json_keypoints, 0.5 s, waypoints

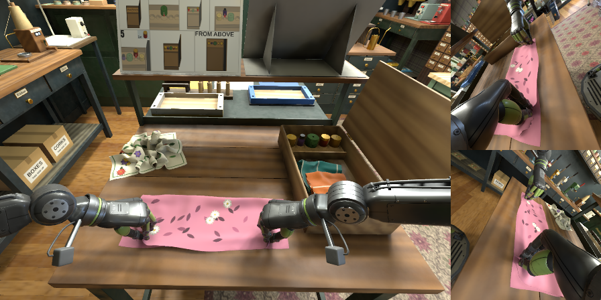R 373 -104 19, 4 8 -100, 29 95 9, 0, tips 16 39 125, 20 51 126, 3 46 125, -13 47 121, -27 49 109. L 378 220 18, 6 -7 -100, -36 93 -9, 0, tips 13 -38 125, 20 -51 126, 3 -52 126, -13 -47 121, -27 -49 109. Base. Head 0 40. Camera 107 14 538, 76 -1 -65, 0 -100 1
{"right": {"points": [368.0, -113.8, 138.6, 369.6, -113.5, 18.2, 375.4, -94.4, 20.0], "thumb": [16.3, 39.0, 124.6], "index": [19.8, 51.0, 125.7], "middle": [3.3, 46.0, 124.8], "ring": [-12.6, 46.6, 121.2], "little": [-27.2, 48.8, 108.8]}, "left": {"points": [370.9, 229.2, 137.1, 374.2, 229.7, 16.7, 381.4, 211.1, 18.5], "thumb": [13.4, -38.4, 125.2], "index": [20.4, -51.2, 125.8], "middle": [3.1, -51.8, 125.9], "ring": [-12.7, -47.1, 121.2], "little": [-27.2, -48.8, 109.4]}, "base": [0.0, 0.0, 0.000], "head": [-0.001, 0.699]}

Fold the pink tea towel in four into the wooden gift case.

{"right": {"points": [366.5, -119.4, 138.0, 362.6, -137.5, 15.8, 379.5, -81.4, 21.1], "thumb": [14.9, 19.8, 124.3], "index": [21.2, 73.0, 124.8], "middle": [3.8, 72.6, 125.1], "ring": [-12.4, 70.4, 121.5], "little": [-28.3, 72.8, 109.3]}, "left": {"points": [369.0, 234.5, 135.8, 364.8, 253.7, 13.6, 386.6, 197.7, 19.0], "thumb": [15.4, -16.5, 123.9], "index": [20.9, -73.4, 125.1], "middle": [3.9, -73.3, 125.1], "ring": [-13.2, -72.8, 121.5], "little": [-28.5, -71.1, 109.7]}, "base": [-0.1, 0.0, 0.000]}
